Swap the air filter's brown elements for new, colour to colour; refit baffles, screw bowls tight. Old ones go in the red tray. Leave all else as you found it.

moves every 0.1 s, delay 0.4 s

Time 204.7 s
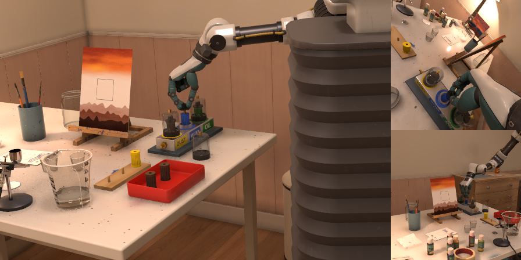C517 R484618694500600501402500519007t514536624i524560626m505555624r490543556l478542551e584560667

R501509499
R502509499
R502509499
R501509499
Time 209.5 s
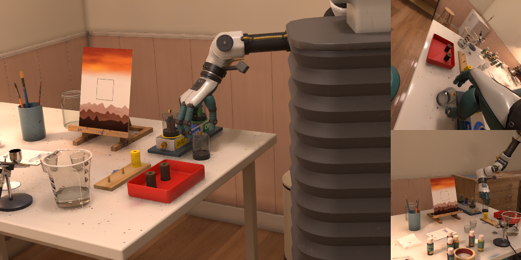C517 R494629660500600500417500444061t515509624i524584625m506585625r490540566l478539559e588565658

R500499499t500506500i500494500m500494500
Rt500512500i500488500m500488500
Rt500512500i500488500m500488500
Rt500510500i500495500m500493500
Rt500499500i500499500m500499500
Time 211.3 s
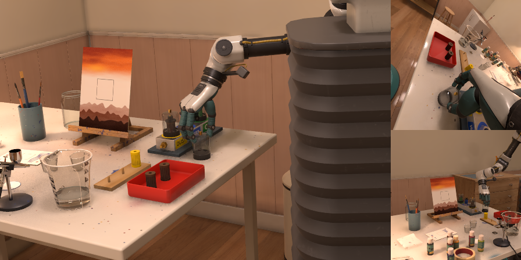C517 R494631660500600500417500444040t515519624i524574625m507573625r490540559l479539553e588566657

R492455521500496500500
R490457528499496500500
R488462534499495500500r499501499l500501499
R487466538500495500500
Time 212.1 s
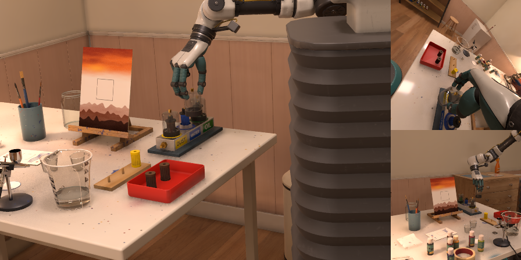C517 R489603675500600500425500434040t515519624i524574626m507573625r490542556l478542551e585548679

R495514513501495500500
R499517504501496500500
R501511500
hold
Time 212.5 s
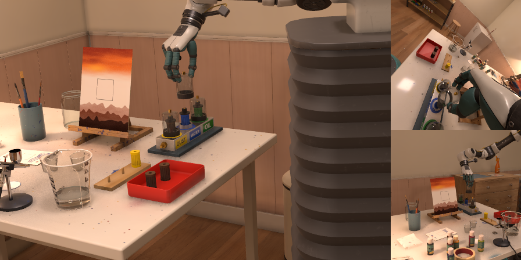C517 R485597692500600499430500429040t515519624i524574626m507573625r490542556l478542551e575542683

hold
hold
hold
hold
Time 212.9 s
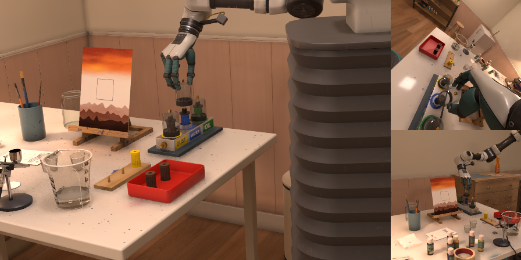C517 R484603695500600500433500425040t515519624i524574626m507573625r490542556l478542551e568546680

R501498498
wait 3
R500507499500494500500
R500517498500487500500
R499521497500485500500
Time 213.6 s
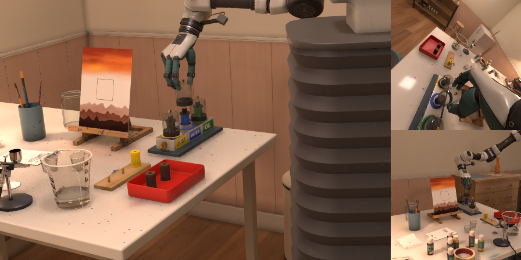C517 R484603694500600500433500426040t515519624i524574626m507573625r490542556l478542551e569546680

R500521498500485500500
R500519499500485500500
R501516499501485500500
R501512498501485500500
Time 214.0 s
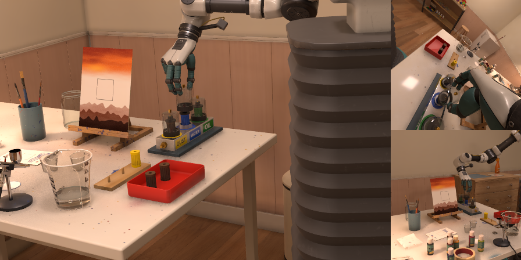C517 R484608694500600500443500418040t515519624i524574626m507573625r490542556l478542551e564548677

R501508498500486500500
R501502498500491500500
hold
hold
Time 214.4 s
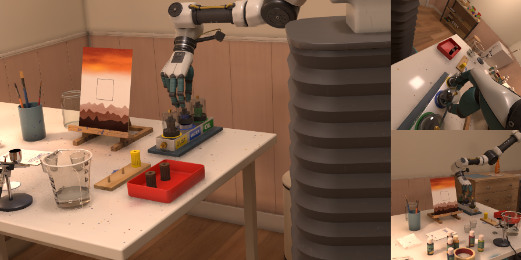C517 R484618694500600500465500406040t515519624i524574626m507573625r490542556l478542551e549549670

R502499500501517500500
R501500500501533500500
R501499500500540500500
R501499500500542500500
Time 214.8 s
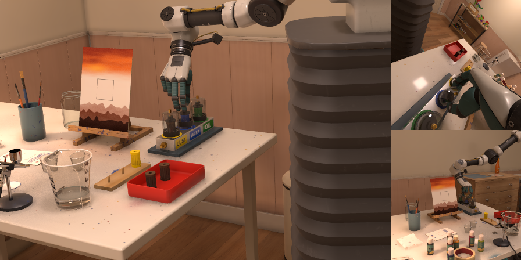C517 R484618694500600500472500404040t516518624i524573626m507573625r490542556l478542551e544547669

R501499500500543500500
R501499500500543500500
R501500500500541501500
R501499500501539501500
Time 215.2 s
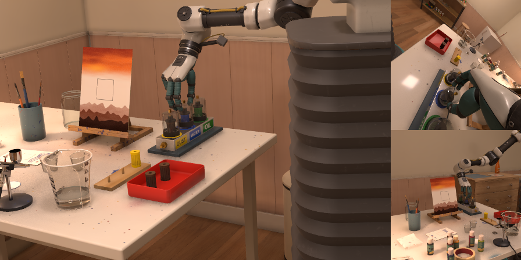C517 R484618694501600500428501431040t515519624i524574626m507573625r490542556l478542551e565552673

R501499499501539500500
R501499499500539500500
R501499499500540500500
R502499499501541500500
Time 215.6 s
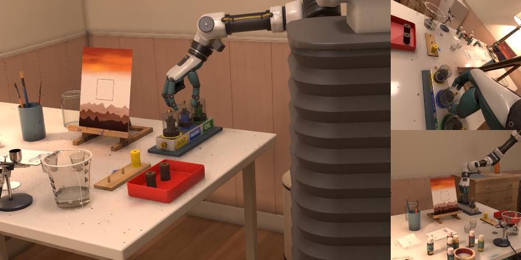C517 R484618695501600500403501477040t515519624i524574626m507573625r490542556l478542551e577554673

R502499499501544500500
R502500499501548500500
R502499499501550499500
R502499499501551499500
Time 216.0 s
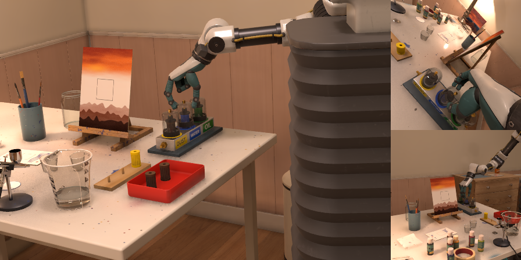C517 R484618695501600499406501534040t515519624i524574626m507573625r490542556l478542551e583561665

R501500498501551499500
R501499498501551500500
R502499498500550500500
R501499498500550499500
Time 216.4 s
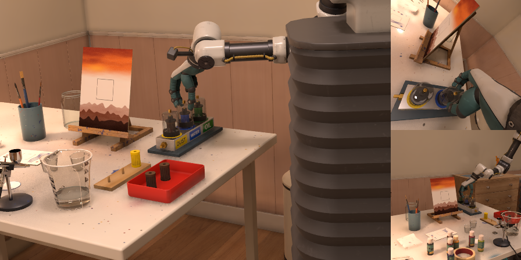C517 R484619695500600500450500587040t516519624i524574626m507573625r490542556l478542551e576569651

R501499498500541499500
R501499498500522500500
R502499499500506500500
hold
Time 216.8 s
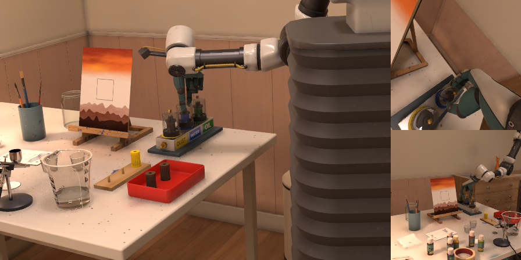C517 R484619694500600500532500595040t516519624i524574626m507573625r490542556l478542551e552569640

hold
R501498499500498500500t500511498i499493499m500495499r500501500
R501498499500497500500t500501500i500499500m500499500r500501500
R501498499500493500500t500498500i500502500m500502500r500499500
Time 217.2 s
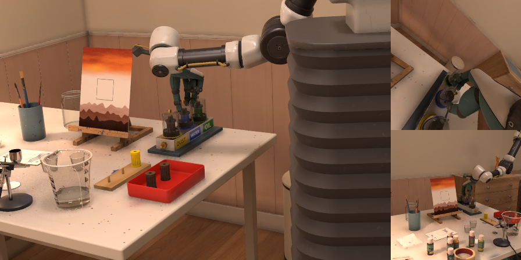C517 R484619694500600500550500587040t516519624i524574626m507573625r490542556l478542551e546567639

R501498499500487500500t499497500i500504500m500504500r500499500
R501498499500470500500t499497500m500504500
R500498499499454501500i500502500
R501498499499446501500t499500500m500502500r500499502l500498503
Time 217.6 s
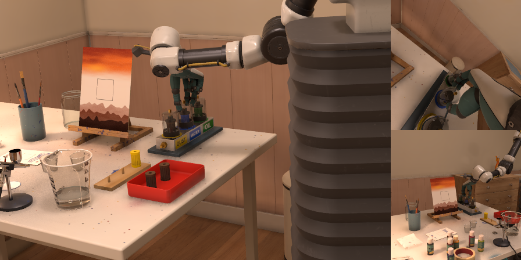C517 R484619694501600500547500588042t517517624i524574626m507573626r490543556l478542551e546567639

R500497500500444501500r500499506l500499503
R500497500500443501500l501498506
R499498499500444501500l501499504
R499498498500448501500r500500502
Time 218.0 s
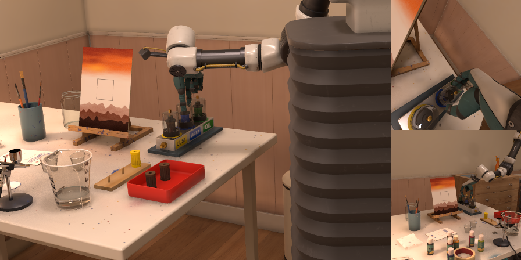C517 R485619694501600499500501600049t516514624i524578626m507577626r490542556l478542551e558571641

R499497498500450501500
R499497499499454501500r500500501
R499497499499459500500m499500500
R499497499499461500500
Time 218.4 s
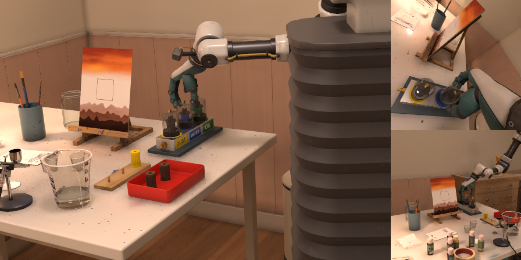C517 R485619694501600500427501568049t515515624i524579626m507578626r490541562l478540556e578569652

R499498500499462501500
R500498500500462501500
R499497500500462500500
R499497499499460500500r500500501l500500501
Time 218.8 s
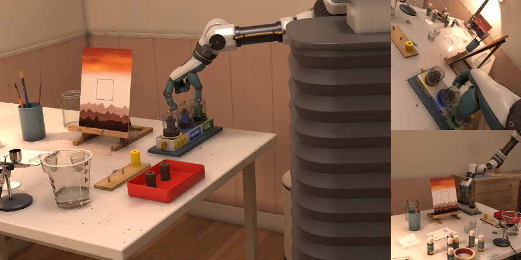C517 R484619694501600500400501510049t515515624i524579626m506579626r490540563l478540557e584560667

R499497499499458500500
R499498499500459500500r500500502l500500502
R499498499500460500500
R500498498500461500500
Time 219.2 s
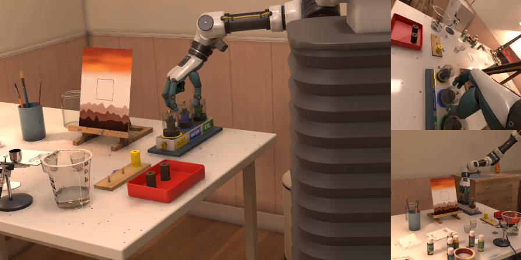C517 R484619694501600501411501455049t515515624i524579626m506579626r490540563l478540557e577553674

R500498498500468500500r500500501
R501498498500483499500
R502498498l501499501
hold
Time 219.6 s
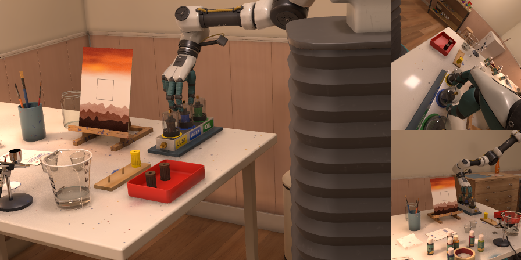C517 R484619694500600500452500413049t515515624i524578626m506579626r490540565l478540559e557551672

hold
hold
R501497499500502500500t500505500i499494500m500495500
R501498499500507500500
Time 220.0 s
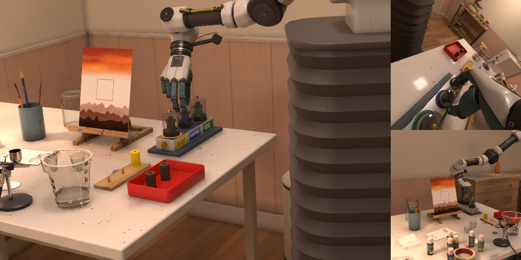C517 R484619694501600500472500404049t515515624i524578626m506579626r490540566l479539560e544547668

R501498500501520500500t500505500i500494500m500495500
R502498499501534500500t500499500i500499500
R502498499501541501500t501507499i499494499m500496499r500500499l500501499
R502499499500542501500t502515498i499491498m500493498r500500497l500500497
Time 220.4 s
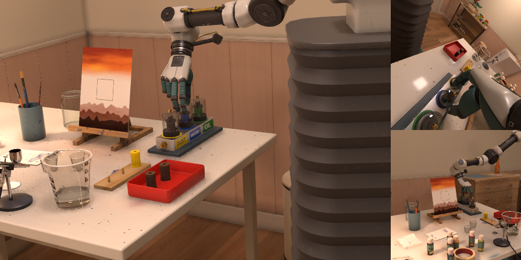C517 R484619694501600500468500405043t515517624i524575626m506575626r490540566l479539560e545548669

R501499499500542501500t502521495i498488497m500490496l501500497
R501499499500541500500t502519496r500500497l501500497
R501498499500539500500m500490497r500500497l501501497
R500498499501538501500
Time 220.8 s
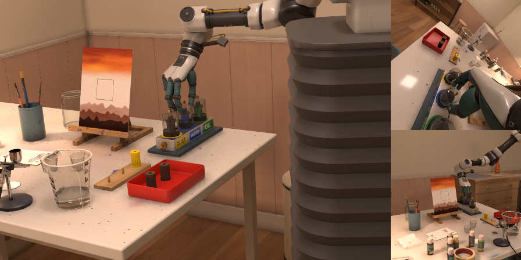C517 R484619694501600500423501436041t515519624i524574626m506574626r490540565l479539559e568552674

R500498499501538501500t503518496r500500497l500500498
R500498499501539501500l500500498
R500498499501540500500r500501497l500500498
R501498499501543500500
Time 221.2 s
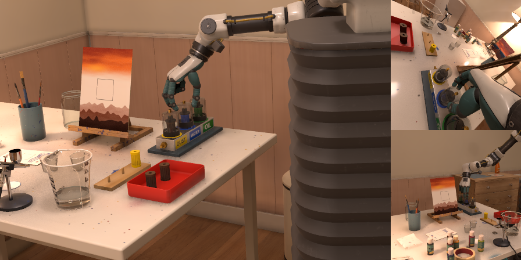C517 R484619694501600499402501481040t514520624i524574625m506574625r490540561l479540555e579554673

R500498499501548500500r500501498l500501498
R500498499501552500500
R500498499501555500500
R500498499501557499500r499501499l500501499
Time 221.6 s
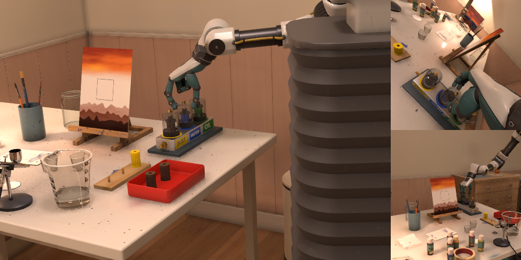C517 R484619694501600499407501538039t515520624i524574625m506574625r490541558l479540553e583562664

R500498499501557499500
R501498499501556499500
R501498499501557499500
R501498499501544499500
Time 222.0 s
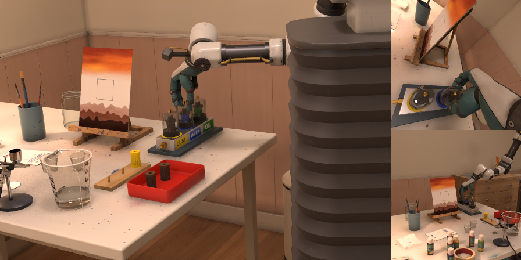C517 R484619694500600499460501592040t516520624i524574625m506574625r490541557l479541551e574570648

R501497499501522499500
hold
R501497499500501500500
hold
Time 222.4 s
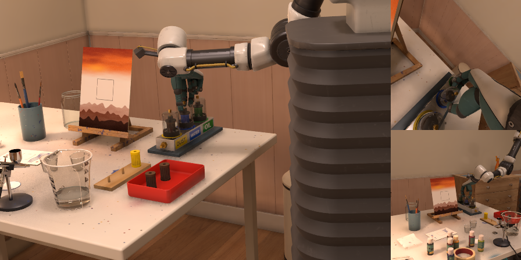C517 R484619694500600500545500590040t516519624i524574625m506574625r490542556l478542551e547567639

hold
hold
hold
hold
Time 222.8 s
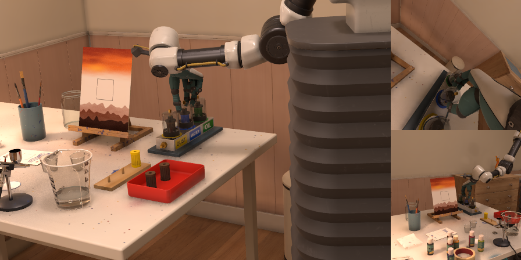C517 R484619694500600500549500587040t516519624i524574625m506574625r490542556l478542551e545566639

hold
R501497499500499500500t500510499i499494499m500495499
R501497499500497500500t500501500i500500501m500499500
R501497499500494500500t500498500i500502500m500502500
R501497499500488500500t500497500i500504500m500504500
R501498499500471500500
R501499499500454500500
R502499499500446500500r500499504l500499503
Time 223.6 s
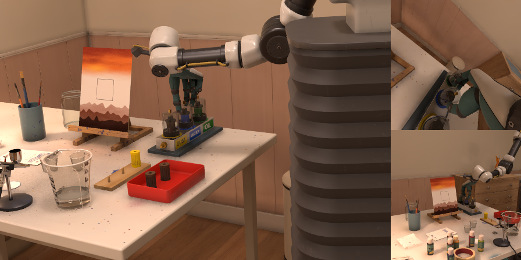C517 R484619694500600500547500588042t516518624i524575626m506574626r490542556l478542551e547567639

R501498499500444501500t499500500
R501498499500444501500r501497504l501498506
R500498499500445501500r500499505l501499503
R500498499499448501500
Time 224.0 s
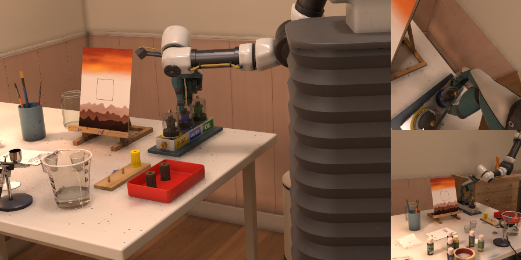C517 R484619694501600500499500600048t516516624i524578626m506578626r490542556l478542551e563571642

R500498499499450500500r500501503l500500502
R500498499499454500500r500500502
R499498499499459501500r500500502
R500498499499461501500l500500502
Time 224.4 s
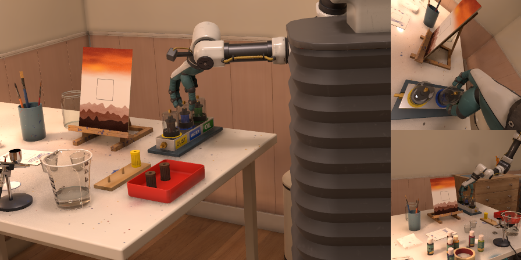C517 R484619694501600500427500568048t515515624i524578626m506578626r490539563l479540556e581567656

R500498499499462500500
R500498500499462500500
R499498500499462500500
R500498500500461500500
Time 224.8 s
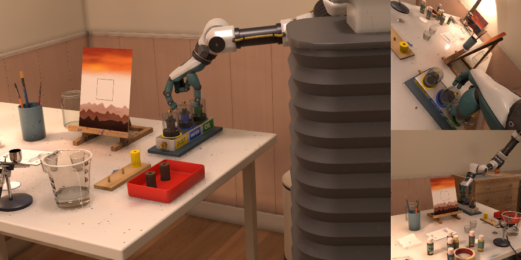C517 R484619694501600500401501517048t515515624i524578626m506578626r490540565l478539558e583560667

R500498499500459500500
R500498499499458500500
R499498499499459500500
R500498498500461500500
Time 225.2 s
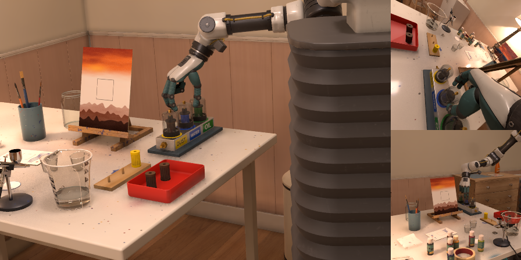C517 R484619694501600500408501462048t515515624i524578626m506578626r490540566l478539559e576553674

R501498497500469500500
R501497497500483499500
hold
hold
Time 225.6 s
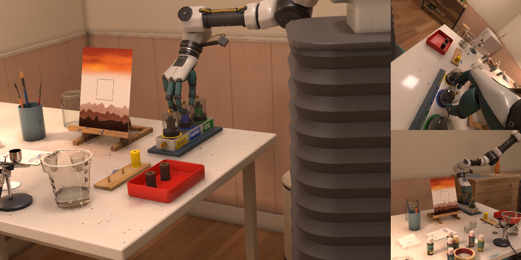C517 R484619695500600500446500416048t515515624i524578626m506578626r490540566l478539559e557551672

hold
hold
R501498499500502500500t500505500i500494500m500494500
R501498499500507500500
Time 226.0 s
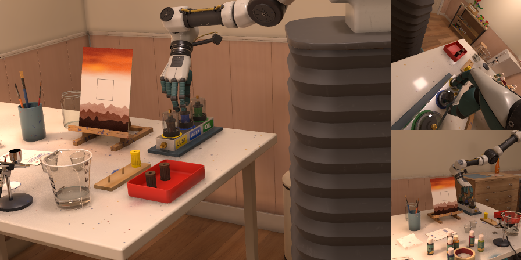C517 R484619694501600499472500404048t515515624i524578626m506578626r490540566l478539559e543547668

R501498500501520500500t500501500i500494500m500494500
R502499500501532500500t500504499i500498499m500498499
R503498499501539501500t501512498i499494499m500495498r500501498l501500498
R502498499500542501500t502520496i498491498m500492497r500500497
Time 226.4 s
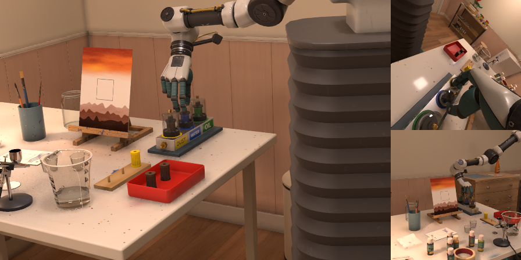C517 R484619694501600500471500404046t515516624i524577626m506577626r490540566l478539559e544547668

R502498499500542501500t503520496i498489498m500490497r500500497l501500497
R501498499500541500500t504520496i499488498m500489497r500500497
R501498498500539500500m500488497r500500497l501500498
R501498498501538501500r500500497l500500498
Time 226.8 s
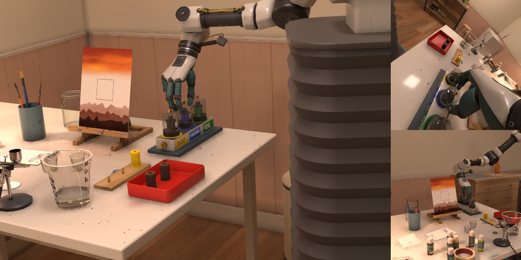C517 R484619694501600501435501424042t514518624i524574625m506574626r490540565l478539559e562552673

R501498498501539501500r500500497l500500498
R501498498500539500500
R500498498500539500500t504520496r500501497l500501498
R500498498501543500500
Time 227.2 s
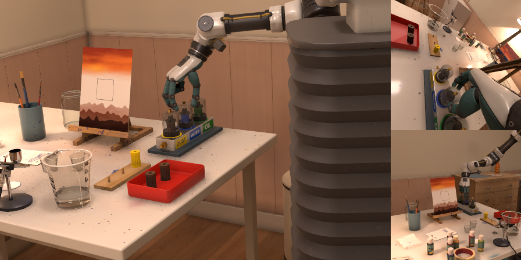C517 R484619694501600500404501473040t514519624i525574626m506574625r490540562l479540556e579554673

R500498498501548500500
R500499499501552500500t505520496r500501499l500501498
R500499499501555500500
R500498499501556499500
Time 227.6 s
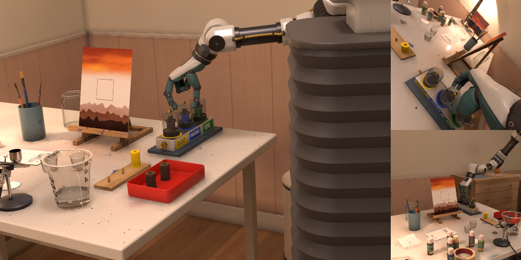C517 R484619694501600499407501536040t514519624i525574626m506574626r490540558l479540553e583564661

R500498498501557499500i497488497r499501499
R499499498501557499500
R499498499501558499500
R500498499501546499500
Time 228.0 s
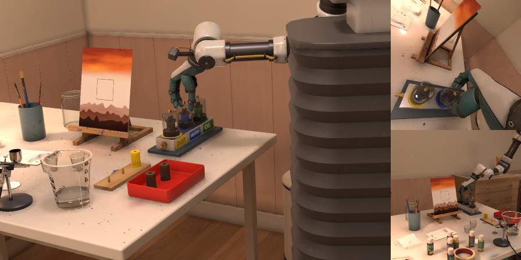C517 R484619694500600499458501591040t516519624i525574626m506574626r490541557l478541551e569571646

R500498499501525499500
hold
hold
R500498499500499500500t502517497i499491499m500492498r500501500
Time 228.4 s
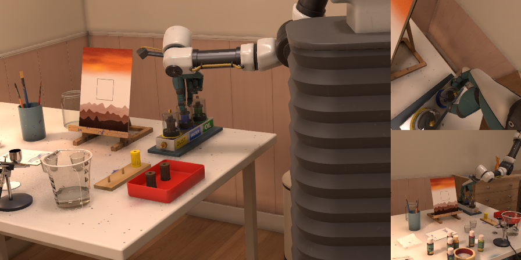C517 R484619694500600500537500593040t516519624i523574625m506573626r490542556l478541551e548567639

R500498499500497500500t500506499i500497499m500497499
R500498499500494500500t500499500i500501500m500501500r500499500
R500498499500488500500t500497500i500503500m500503500r500499500
R500498499500471500500t500496500i500504500m500504500
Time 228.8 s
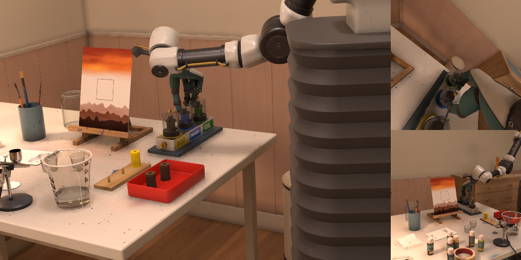C517 R484619694500600500549500587040t516519624i523573625m506573626r490542556l478541551e546566639

R501499499500454500500
R502498499500447500500t500499500i500501500m500502500r500500501l500500501
R502498499500444501500m501501500r500500503l500499503
R501498499500444501500r500499504l501497504
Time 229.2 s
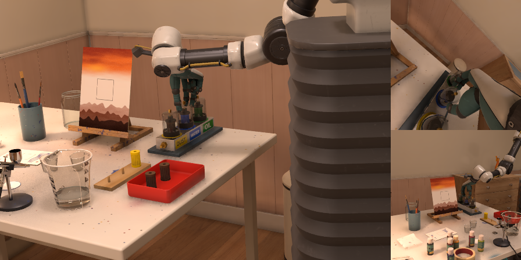C517 R484619694500600499541500591044t516517624i524576626m505575626r490542556l478541551e548568639

R501498499500445501500r500499507l501498505
R500498499500448501500t499501500r500499505l500499503
R500499499500451500500m500500499r500500504l500500502
R500498499499455500500r500500502l501500502
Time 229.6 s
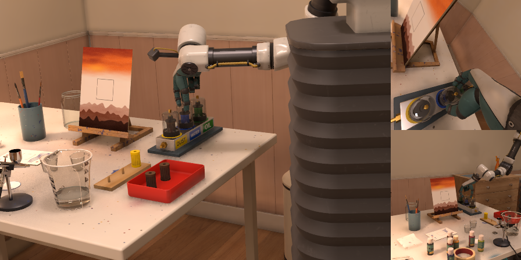C517 R484619694501600500459501591049t516514624i524578626m506578626r490542558l478541553e573570648

R500498499499458500500r500500502l501500502
R500498500499461500500
R500498500499462500500l500500502
R500498500499462500500l500500501
